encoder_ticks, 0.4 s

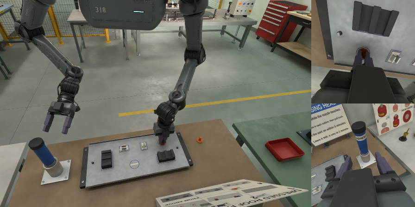R joints -33 45 -48 111 58 -12 30, 283 -294 181, 89 -11 -45, -12 -99 0, 72. L joints -23 18 -21 101 -22 -71 59, 227 183 44, 0 0 -100, 21 -98 0, 12. Torso joints 710. Base. Camera 751 101 758, -75 5 -66, 2 100 5
1675,2555,1503,3313,2710,1914,2391,72,1781,2253,1810,3194,1802,1242,2720,12,710,0,0,2048

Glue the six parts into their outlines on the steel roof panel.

1675,2555,1503,3313,2710,1913,2390,72,1784,2253,1808,3189,1804,1246,2720,23,710,0,0,2048
